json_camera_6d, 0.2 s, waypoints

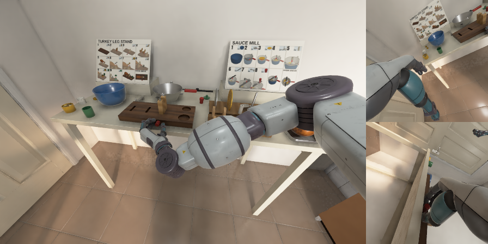R -126 13 606, 13 -52 84, -97 -25 0, 28, tips 21 34 153, 33 82 155, 8 82 155. L -690 3 255, 0 80 59, 0 59 -80, 119, tips 21 14 152, 33 -129 154, 9 -130 154. Base. Head 0 36. Camera 393, 0 -80 -59
{"right": {"position": [-0.126, 0.013, 0.606], "rotation": [-0.212, 0.815, 0.540, -0.968, -0.250, -0.004], "gripper": 0.028, "thumb": [0.021, 0.034, 0.153], "index": [0.033, 0.082, 0.155], "middle": [0.008, 0.082, 0.155]}, "left": {"position": [-0.690, 0.003, 0.255], "rotation": [1.000, 0.000, 0.000, 0.000, 0.595, -0.804], "gripper": 0.119, "thumb": [0.021, 0.014, 0.152], "index": [0.033, -0.129, 0.154], "middle": [0.009, -0.130, 0.154]}, "base": [0.000, 0.000, 0.000], "head": [-0.001, 0.637]}

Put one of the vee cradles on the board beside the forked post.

{"right": {"position": [-0.127, 0.016, 0.601], "rotation": [-0.212, 0.815, 0.540, -0.968, -0.250, -0.004], "gripper": 0.028, "thumb": [0.021, 0.034, 0.153], "index": [0.033, 0.082, 0.155], "middle": [0.009, 0.082, 0.155]}, "left": {"position": [-0.690, 0.003, 0.255], "rotation": [1.000, 0.000, 0.000, 0.000, 0.595, -0.804], "gripper": 0.118, "thumb": [0.021, 0.011, 0.153], "index": [0.034, -0.123, 0.155], "middle": [0.009, -0.127, 0.154]}, "base": [0.000, 0.000, 0.000], "head": [0.001, 0.637]}
